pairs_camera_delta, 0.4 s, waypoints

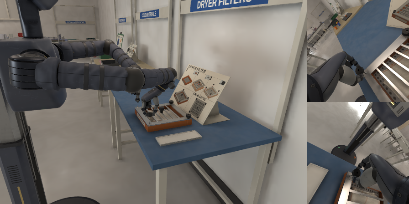R -19 60 1040, 0 93 36, -98 7 -19, 12, tips 16 28 124, 15 66 125, 7 45 63, -10 43 56, -22 42 51. L -98 -18 1242, -1 93 36, 14 35 -93, 12, tips 17 -29 124, 16 -67 125, 7 -45 62, -10 -43 56, -22 -42 51. Base. Camera 1388, 0 -93 -36

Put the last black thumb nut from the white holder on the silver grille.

R: position x=+0 y=+3 z=+2 rotation rx=+0.0 ry=+0.3 rz=+0.0 grip=-12 thumb thumb_x=+1 thumb_y=+23 thumb_z=-8 index index_x=+4 index_y=-24 index_z=-9 middle middle_x=+0 middle_y=-1 middle_z=+1 ring ring_x=+0 ring_y=-1 ring_z=+1 little little_x=+0 little_y=+0 little_z=+0 | L: position x=-1 y=+3 z=+1 rotation rx=+0.1 ry=+0.4 rz=+0.2 grip=-12 thumb thumb_x=+0 thumb_y=-21 thumb_z=-7 index index_x=+2 index_y=+22 index_z=-7 middle middle_x=+0 middle_y=+0 middle_z=+1 ring ring_x=+0 ring_y=+0 ring_z=+0 little little_x=+0 little_y=+1 little_z=+0 | base forward=+0 left=+0 turn_left=+0.0
